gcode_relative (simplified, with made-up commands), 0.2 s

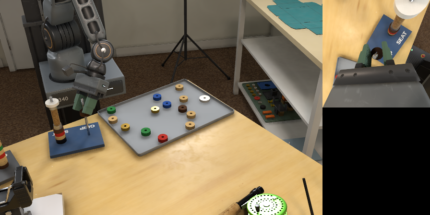R 421 -5 121, 39 -52 -76, -80 -60 0, 29. Base. Camera 1396 -92 729, -79 28 -55, 36 93 -4

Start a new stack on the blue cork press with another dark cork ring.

G91 G1 X0.5 Y-0.1 Z-36.2 A0.0 B0.0 C0.0 S23.3
